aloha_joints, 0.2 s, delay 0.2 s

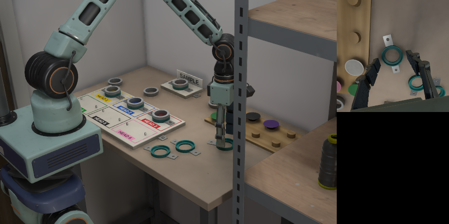R joints -2 43 -35 106 35 42 12, 468 -204 42, 0 -1 -100, -90 -44 0, 71. Torso joints 399. Base. Camera -537 -1224 876, 54 70 -47, 77 -63 -5
[-0.041, 0.744, -0.616, 1.849, 0.608, 0.739, 0.205, 0.51, 0.399, 0.000, 0.000, 0.000]

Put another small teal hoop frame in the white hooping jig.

[-0.038, 0.756, -0.609, 1.846, 0.618, 0.728, 0.210, 0.51, 0.399, 0.000, 0.000, 0.000]
